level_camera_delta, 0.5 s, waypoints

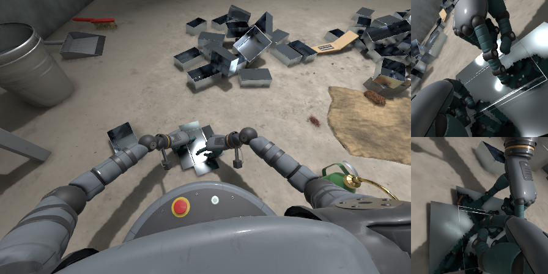R 32 636 274, -6 100 1, -97 -6 22, 0, tips 33 78 95, 29 115 119, 5 40 64, -10 37 58, -22 37 54. L -99 645 320, 4 98 18, -84 13 -52, 26, tips 18 -19 106, 17 -76 104, 6 -44 74, -10 -40 66, -22 -39 60. Head -10 60. Camera 644, 0 87 50, 100 0 0

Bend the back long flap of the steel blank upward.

R506512497499500493500t500501500i497475508m500500501r500500500l501500500 L499510496489500523486t499490498i500508502m500500497r500500496l501500497
